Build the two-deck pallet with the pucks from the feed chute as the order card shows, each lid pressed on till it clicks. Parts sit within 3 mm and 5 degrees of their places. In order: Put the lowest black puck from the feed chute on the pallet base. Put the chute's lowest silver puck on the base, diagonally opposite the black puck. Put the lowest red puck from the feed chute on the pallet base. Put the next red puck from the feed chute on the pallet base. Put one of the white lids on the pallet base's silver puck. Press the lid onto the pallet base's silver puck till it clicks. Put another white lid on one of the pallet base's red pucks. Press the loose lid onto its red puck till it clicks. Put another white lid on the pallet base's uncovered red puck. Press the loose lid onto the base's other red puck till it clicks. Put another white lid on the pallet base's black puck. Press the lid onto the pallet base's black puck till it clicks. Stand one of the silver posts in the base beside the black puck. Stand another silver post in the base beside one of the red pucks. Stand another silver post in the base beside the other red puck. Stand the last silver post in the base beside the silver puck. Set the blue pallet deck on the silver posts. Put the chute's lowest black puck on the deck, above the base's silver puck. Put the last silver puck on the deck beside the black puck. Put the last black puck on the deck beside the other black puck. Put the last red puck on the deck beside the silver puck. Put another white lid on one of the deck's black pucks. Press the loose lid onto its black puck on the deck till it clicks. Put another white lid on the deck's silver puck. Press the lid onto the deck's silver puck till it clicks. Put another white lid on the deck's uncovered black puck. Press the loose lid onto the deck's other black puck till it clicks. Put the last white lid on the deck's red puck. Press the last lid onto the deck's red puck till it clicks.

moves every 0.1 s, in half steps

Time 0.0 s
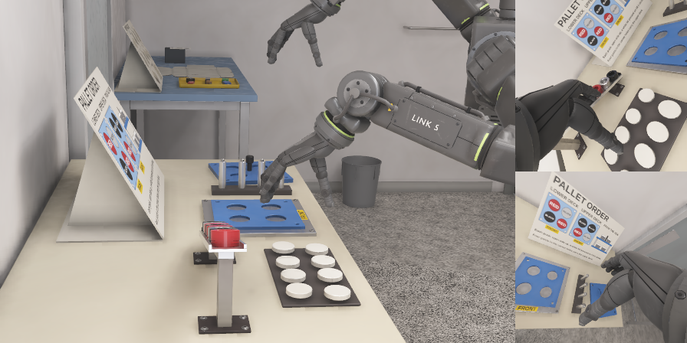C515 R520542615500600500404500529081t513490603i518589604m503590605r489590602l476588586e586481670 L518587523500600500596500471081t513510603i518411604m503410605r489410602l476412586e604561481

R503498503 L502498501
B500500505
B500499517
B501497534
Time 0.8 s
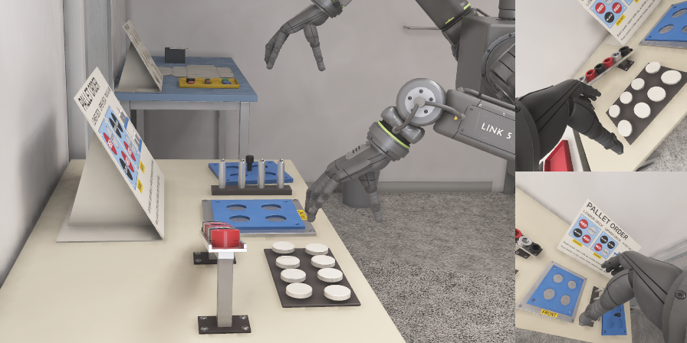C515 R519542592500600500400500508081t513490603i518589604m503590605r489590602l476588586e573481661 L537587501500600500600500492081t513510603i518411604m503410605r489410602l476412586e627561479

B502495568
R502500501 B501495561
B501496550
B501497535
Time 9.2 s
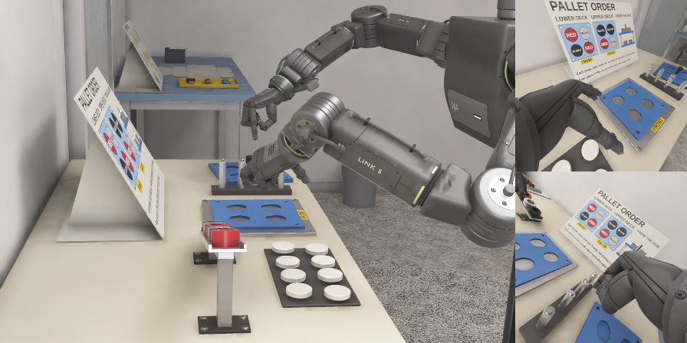C515 R502589645487596475411478460000t518537567i514540605m505537562r492534556l481532550e575531720 L510587558524577560596488476081t513511603i520411604m505410605r492467555l482467551e589580497

L455436626478528498500e374402538
L462438609472522500500e386388540
L464442587465516502500e400374539
L466444566458512504500e413362542
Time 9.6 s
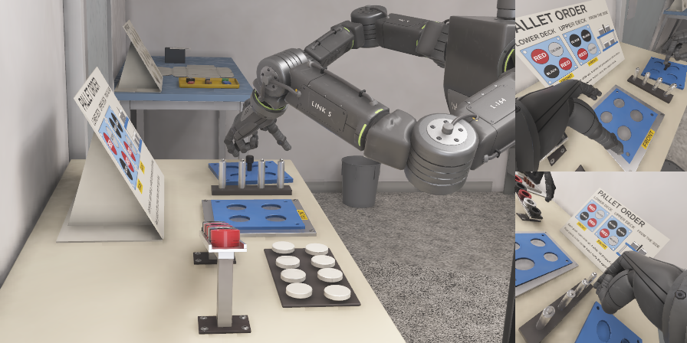C515 R502589645487596475411478460000t518537567i514540605m505537562r492534556l481532550e575531720 L503578576532585542592482466081t513511603i520411604m505410605r492467555l482467551e569562504

L464444540452504507500e431358542
L463442516450498510500e447354542
L460440492450492513500e465356541
L458434473450486516500e484358538
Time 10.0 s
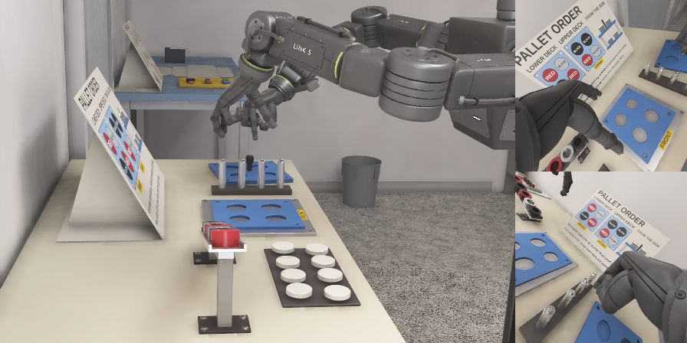C515 R502589645487596475411478460000t517537567i514540605m505537562r492534556l481532550e575531720 L496569578527595515594477473081t513511603i520411604m505410605r492467555l482467551e559538511

L458426457451482519500e494368539
L460420445452480520500e505376538
L462414437456478521500e511388537
L467412431462476521500e520396532
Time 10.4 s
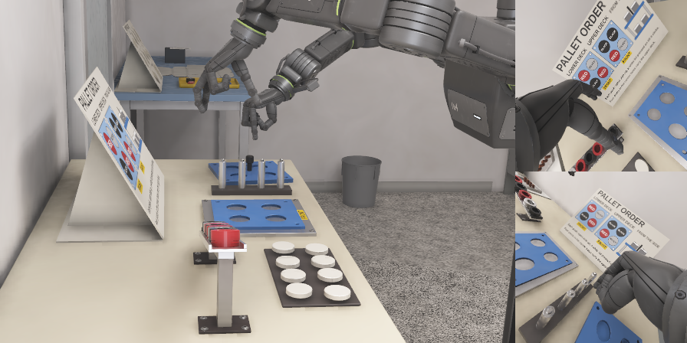C515 R502589645487596475411478460000t517537567i514540605m505537562r492534556l481532550e575531720 L488556568516598491598483490081t513511603i520411604m505410605r492467555l482467551e559516517

L474412431466476522500e521410531
L480414434471478520500e525422526
L486420442475480518500e524436525
L490430450480482515500e522448521
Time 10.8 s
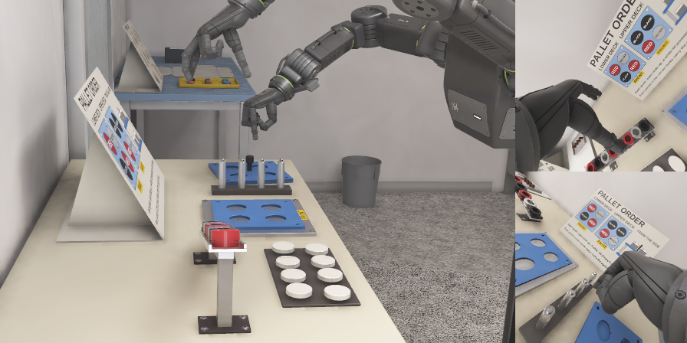C515 R502589645487596475411478460000t518537567i514540605m505537562r492534556l481532550e575531720 L483541557507597476600494505081t513511603i520411604m505410605r492467555l482467551e563501521

L495444459484486513500e517460517
L499460470490490509500e511474512
L501476483e506486508
L502488491
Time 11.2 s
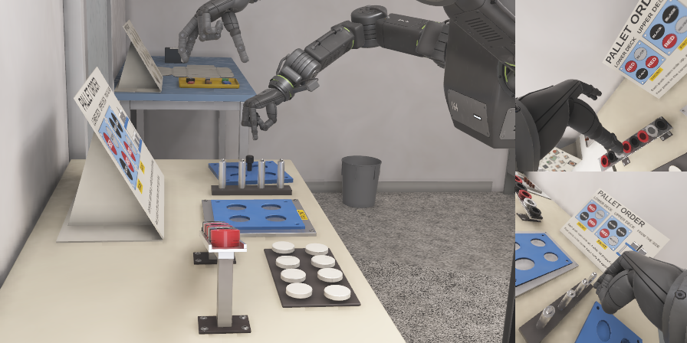C515 R502589645487596475411478460000t518537567i514540605m505537562r492534556l481532550e575531720 L482535552504596471599499511081t513511603i520411604m505410605r492467555l482467551e566495523

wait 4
L504498498
L505498497
hold
L505498497
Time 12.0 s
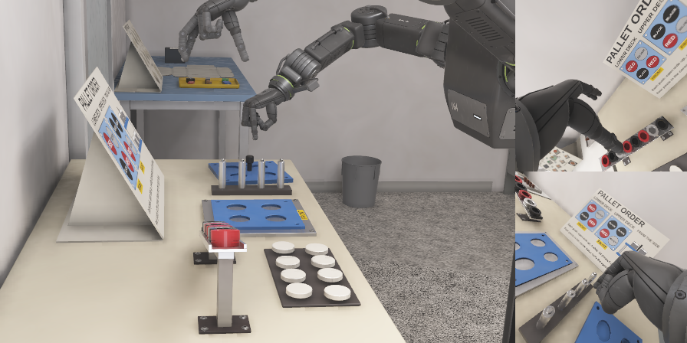C515 R502589645487596475411478460000t517537567i514540605m505537562r492534556l481532550e575531720 L483534552504596471599500511081t513511603i520411604m505410605r492467555l482467551e567495523

hold
hold
L503506497t500498500i500504501m500502500
L504514495t500493501i500510501m500507500e502498501
L505536488t500488501i500514501m500512500e503498497
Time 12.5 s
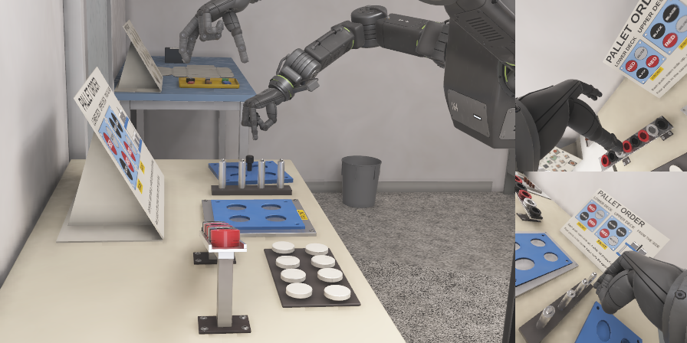C515 R502589645487596475411478460000t517537567i514540605m505537562r492534556l481532550e575531720 L483535552504596471599500511081t513508604i520415605m505413605r492467555l482467551e567495523

L505556481t500485501i500512500m500512500e502504488
L506574474t500487500i500511500m500512500
L507586470t500488500i500511500m500512500
L506590468t500487500i500512500m500512500
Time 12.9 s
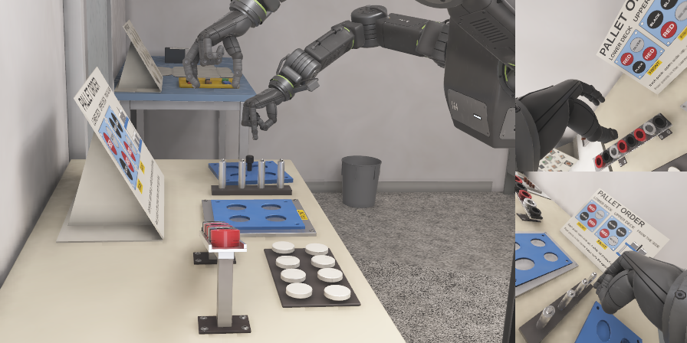C515 R502589645487596475411478460000t518537567i514540605m505537562r492534556l481532550e575531720 L483547548503596471599500511050t513492604i520431606m505428605r492467555l482467551e567497519

L506592471t500487500i500512500m500512500
L500592484t500489500i500505500m500512500
L495592503t500497500i500506500m500505500
L484592528499500502500t500497500m500505500
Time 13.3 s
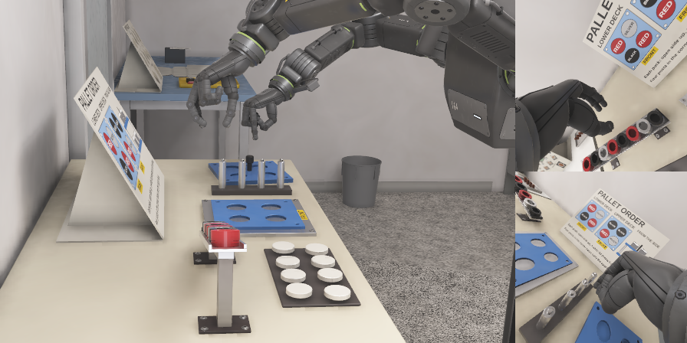C515 R502589645487596475411478460000t518537567i514540605m505537562r492534556l481532550e575531720 L483563545504596471599499511025t513479605i520441606m505442605r492467555l482467551e565503516

L477592546t500497499i500504499m500502499l500500499
L479592545t501482495i499509498m500510497r500499498l500500498
L484592528t500498500i500502500m500501500r500499500l500501500
L493592505t501487496i499507498m500506498r500500499l500500499
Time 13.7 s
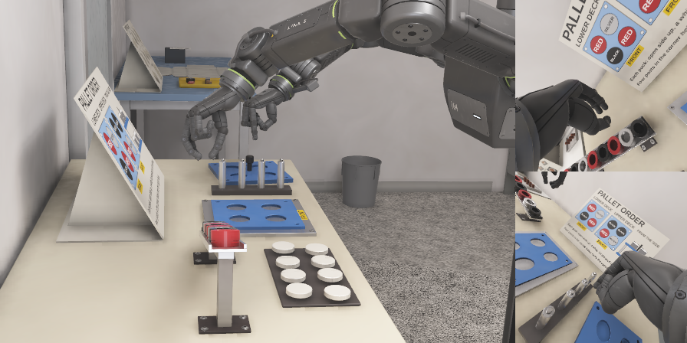C515 R501589645487596475411478460000t518537567i514540605m505537562r492534556l481532550e575531720 L479579552504595470599500511008t513469602i519449604m505448604r492466554l482467549e558512522

L502590486t499508502i501496501m500496502r500500501l500500501e483570489
L505584475
L506576474
L504556480t500504501
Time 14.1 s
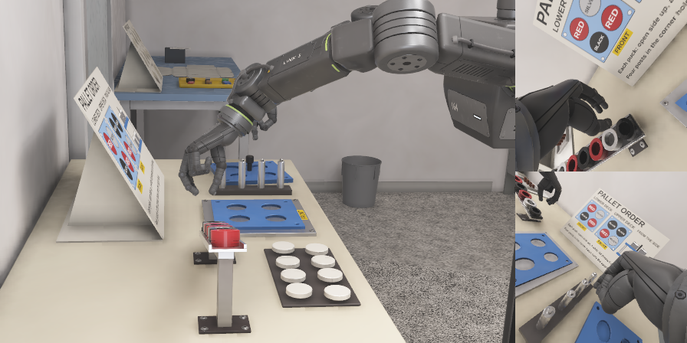C515 R502589645487596475411478460000t518537567i514540605m505537562r492534556l481532550e575531720 L479594549503595470599500511018t512476604i520445605m505445605r492466555l482467550e556522520

L505536488i500499500
L502518494
hold
hold
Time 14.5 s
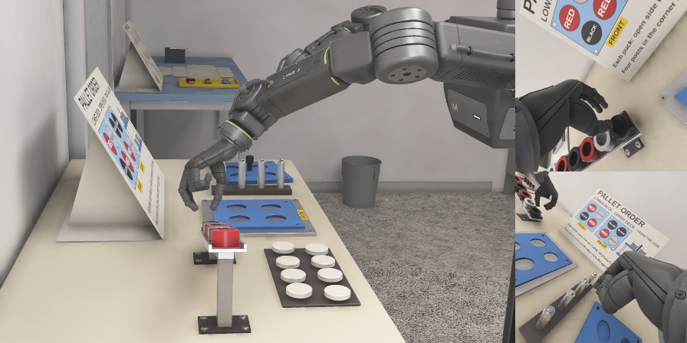C515 R502589645487596475411478460000t518537567i514540605m505537562r492534556l481532550e575531720 L479599548503595470599500511020t512477604i520444605m505444606r492466555l482467550e555525520

hold
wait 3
L504508495
L505520491
L505532488
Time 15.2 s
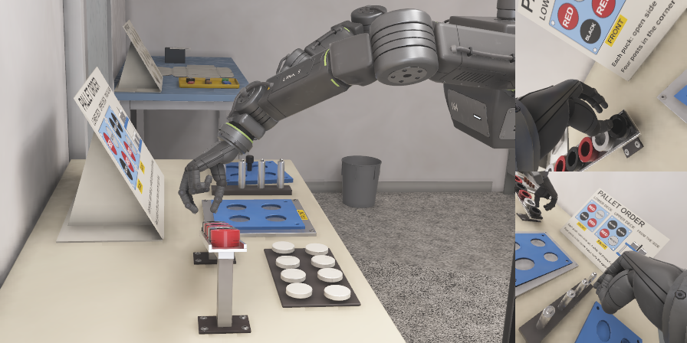C515 R502589645487596475411478460000t517537567i514540605m505537562r492534556l481532550e575531720 L479600548503595470599500511020t512477604i520444605m505444606r492466555l482467550e555526519

L503536487e501538490
L503530490
L502518491t500497500i500503500m500504500
L502508494502500501500t500495500i500505500m500506500
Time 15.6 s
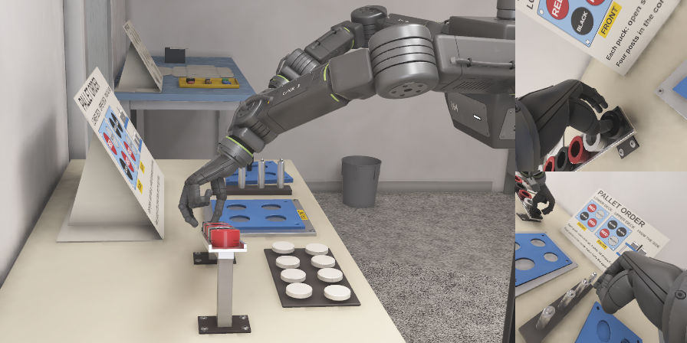C515 R502589645487596475411478460000t518537567i514540605m505537562r492534556l481532550e575531720 L479606546503595470599500511019t512477604i520445605m505445606r492466555l482467550e555531518

Li500505500
Lt500496500i500505500m500506500
Lt500496500i500505500m500506500
Lt500496500i500505500m500506500
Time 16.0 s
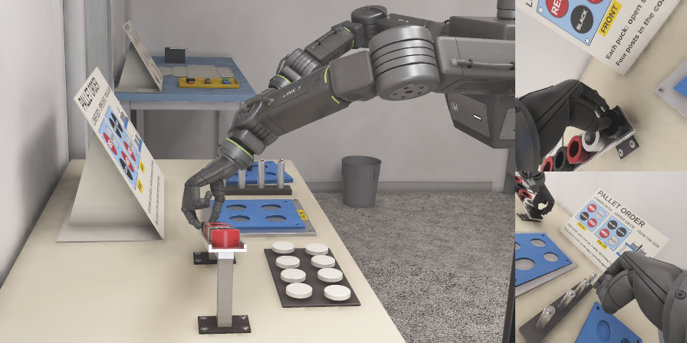C515 R502589645487596475411478460000t518537567i514540605m505537562r492534556l481532550e575531720 L479606546503596471599500511007t513472605i520451605m505452606r492466555l482467550e555531518

Lt500495500i500506500m500506499
Lt500499500i500503500m500502499
Lt501493497i499503498m499504497l501500499
L504498495t501487495i498505497m499506496r500500497l501500498
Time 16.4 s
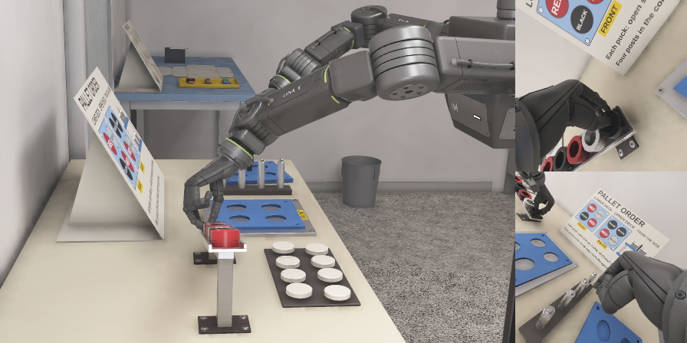C515 R502589645487596475411478460000t518537567i514540605m505537562r492534556l481532550e575531720 L479606546503596471599500511004t513471605i520454606m506455606r492466555l482467550e555531518

L504496493t501483494i498506497m499507497
L503486497l501500498
L502472504i498507497r500500498l500500498
L503452513t500486495r500500498
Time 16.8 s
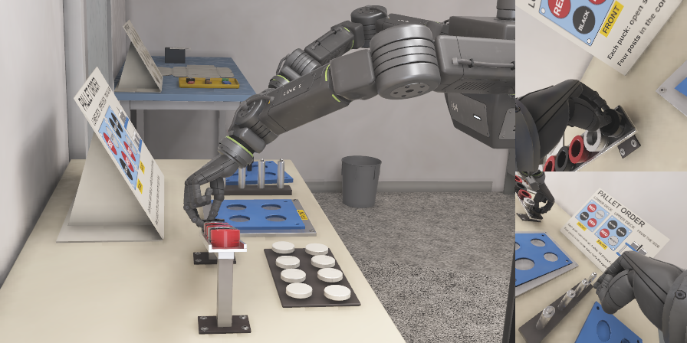C515 R502589645487596475411478460000t517537567i514540605m505537562r492534556l481532550e575531720 L479604546503596471599500511002t514469604i520453605m505455606r492466552l483467547e556531517

L505440519r500500498l500500498
L517446533504500501500
L533462548510500501500m500507496r500500498l500499498
L555480569516500500500e504482498
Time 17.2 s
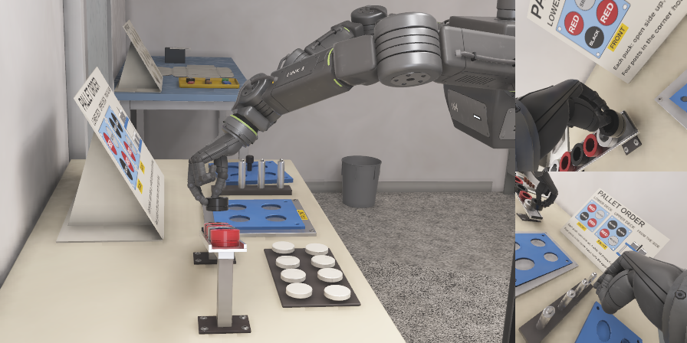C515 R502589645487596475411478460000t517537567i514540605m505537562r492534556l481532550e575531720 L481596551502596473599501511002t513469604i519453605m505455606r492466550l482467545e557526517

L572492586520500501500e503486500
L583506598524500502500t499486494r500499498l500499498e500492503
L589518603527500502500
L586540600526500501500
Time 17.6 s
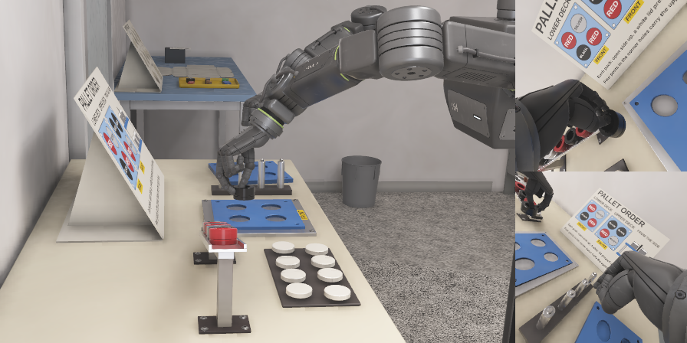C515 R502589645487596475411478460000t517537567i514540605m505537562r492534556l481532550e575531720 L494596567501599485599501511002t513470604i519454605m506455605r492465548l482465543e557524517

L581556593524500502500
L568564578520500501500t500486495r499499499
L554558560517500501500
L536538538
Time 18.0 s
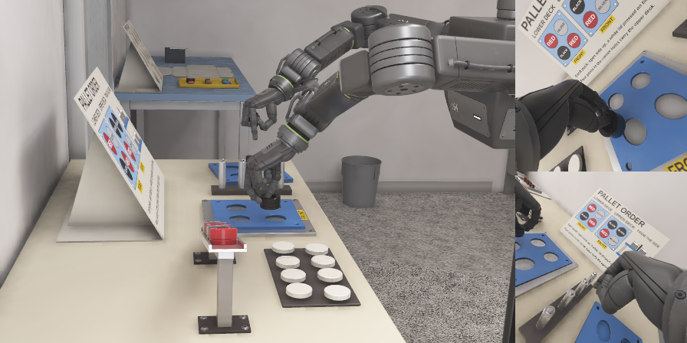C515 R502589645487596475411478460000t518537567i514540605m505537562r492534556l481532550e575531720 L506606582500600498599500511002t513470604i519454605m506455605r491465547l482465543e555531520

L520520519
L509506508
L504502501
hold
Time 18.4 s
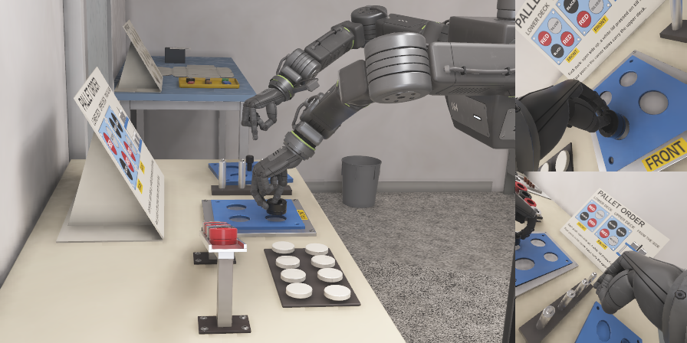C515 R502589645487596475411478460000t517537567i514540605m505537562r492534556l481532550e575531720 L508609585500600500599500511003t513470604i519454605m506455605r491465547l482465543e554534521

hold
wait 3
Lt499486495i500506498r500499500
hold
hold
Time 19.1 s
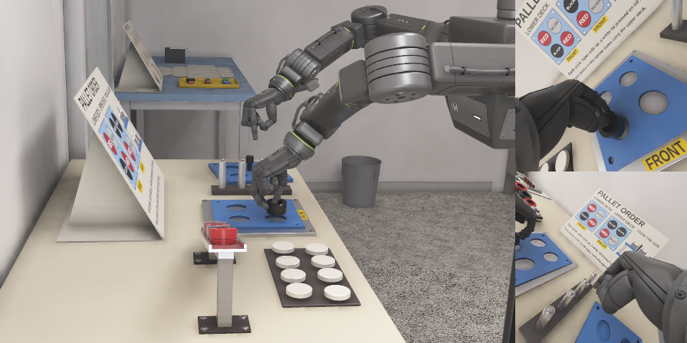C515 R502589645487596475411478460000t517537567i514540605m505537562r492534556l481532550e575531720 L508609584500600500599500511002t512470604i520455605m506455605r491464547l482465543e554534521

hold
L501502498
L501508498
L501516498e496504507
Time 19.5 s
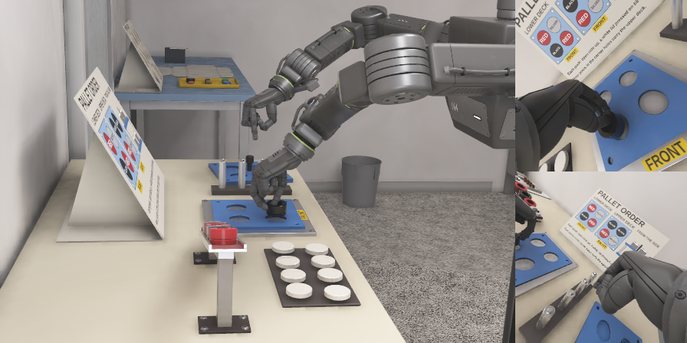C515 R502589645487596475411478460000t517537567i514540605m505537562r492534556l481532550e575531720 L508610584500600500599500511002t512470604i520455605m506455606r491464547l482465543e554534521

L503520497
L504518498t501485495i499504499
L504514498t501489496i499503499m499506497
L503510500t500496499i500501499m500502499
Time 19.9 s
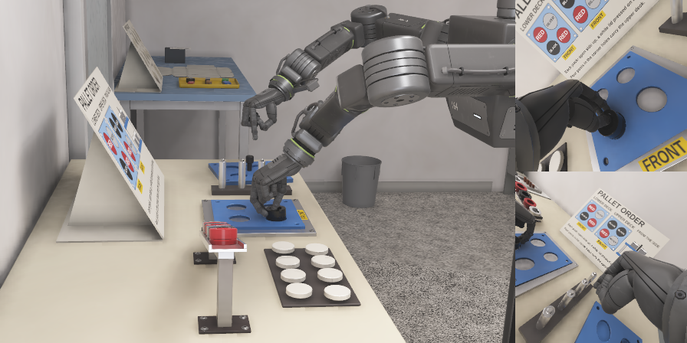C515 R502589645487596475411478460000t517537567i514540605m505537562r492534556l481532550e575531720 L508613584500600500599500511003t513469604i521453605m505454606r491464547l482465543e553535522

Lt499501500i500501499m500499500
Lt499502500i500500499
L503500497t499502500i500498500m500498500
Lt500503500i500498500m500498500
Lt500506500i500494500m500493499r500501501l500500501
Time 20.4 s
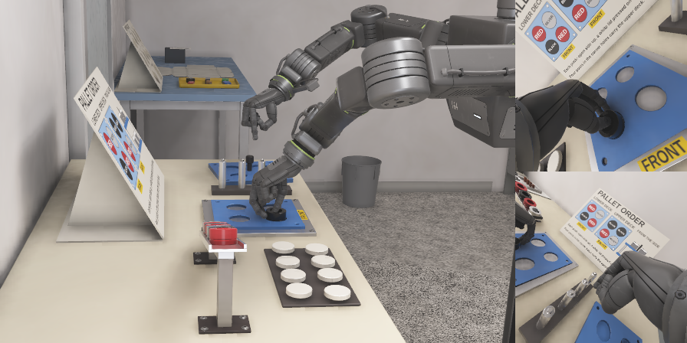C515 R502589645487596475411478460000t518537567i514540605m505537562r492534556l481532550e575531720 L508613584500600500599500511007t512472604i521452605m506452606r491464547l482465543e553536522

Lt500509500i500493500m500492499r500500503l500500502
L501498498t500509500r500501504l500501503
L501488498r500503504l501502505
L501472498t501504500i499498500r500502505l500501503
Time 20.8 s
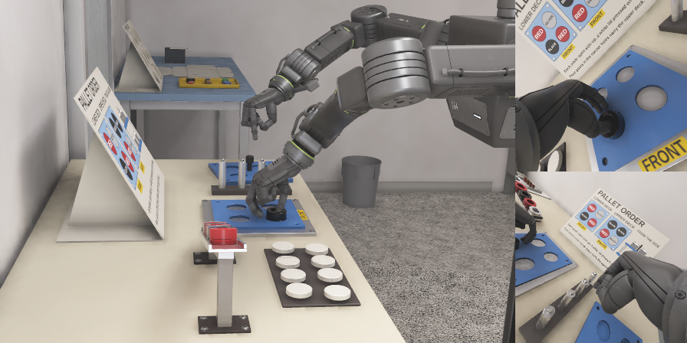C515 R502589645487596475411478460000t517537567i514540605m505537562r492534556l481532550e575531720 L508613584500600500599500511023t512480604i521445605m506445605r491465551l482466546e554536522

L496444492
L488424483497500500500t500498500r500499503l500500501
L469420459491500498500t500496500r500500502e514448480
L450434435484500497500t500495500r500500501l501500501e514452483
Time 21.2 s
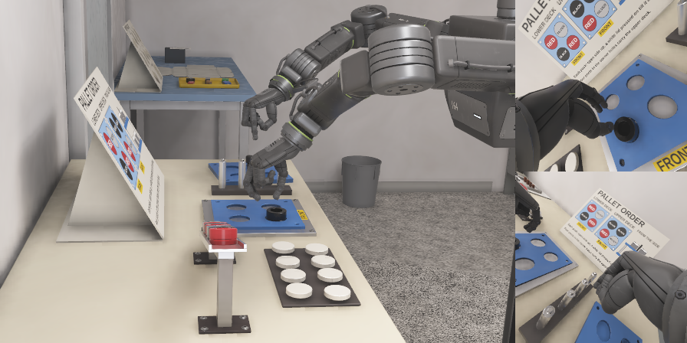C515 R502589645487596475411478460000t518537567i514540605m505537562r492534556l481532550e575531720 L506602582500600498599500511023t513480604i520444605m506444605r491466555l482467548e555529519

L432458412478500498500l501500501e512466486
L421478401476500498500e506482492
L415492396476500498500
L415498396476500498500l500500501
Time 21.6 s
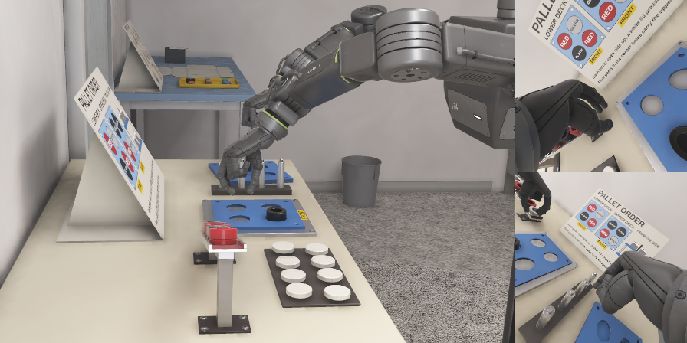C515 R502589645487596475411478460000t518537567i514540605m505537562r492534556l481532550e575531720 L493597566502599485599500511020t513477604i520444605m506444605r491466555l482467549e557525517

L424502403477500499500
L437504416480500499500
L456508437484500500500
L474510460489500501500
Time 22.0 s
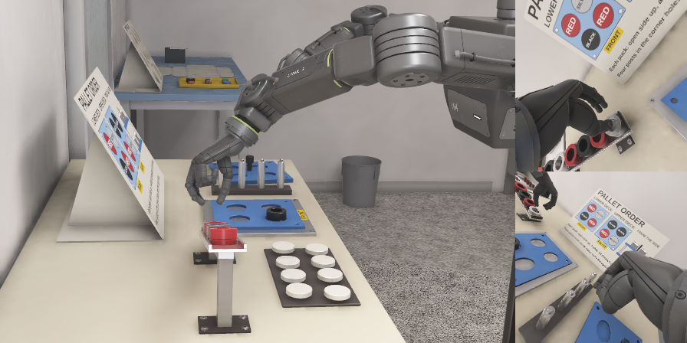C515 R502589645487596475411478460000t518537567i514540605m505537562r492534556l481532550e575531720 L481597551504596474599499511020t513477604i520444605m506444605r491466555l482467550e556527517

L488510480
hold
hold
L501500498500500500500
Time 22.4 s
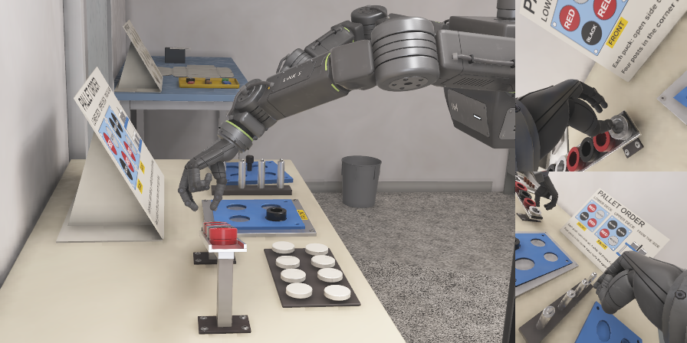C515 R502589645487596475411478460000t518537567i514540605m505537562r492534556l481532550e575531720 L479599548503596471599500511020t513477604i520444605m506444605r491466555l482467550e556528518

hold
hold
hold
L504508495
L505520491e497508503
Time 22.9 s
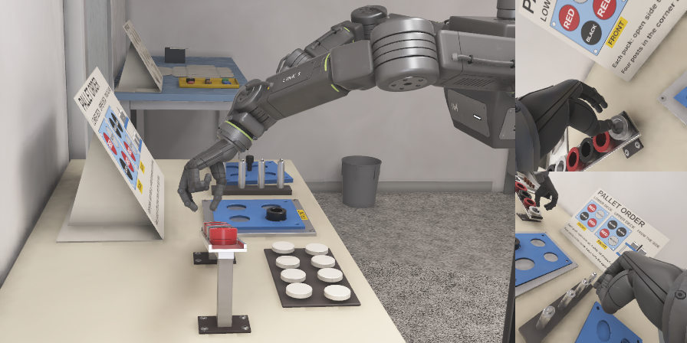C515 R502589645487596475411478460000t518537567i514540605m505537562r492534556l481532550e575531720 L479599548503596471599500511020t513477604i520444605m506444605r491466555l482467550e556528518

L506532487
L504538485
L503530490
Lt500499500i500501500m500502500
